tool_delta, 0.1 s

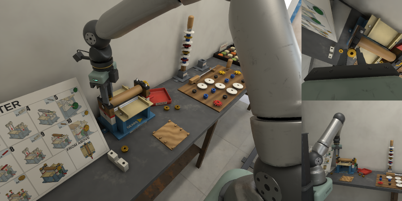R -148 379 495, 0 100 0, 23 0 97, 25. Base. Camera 569, 1 62 78, 100 -2 0

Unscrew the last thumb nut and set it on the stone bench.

R489493488500500504475 B500500500
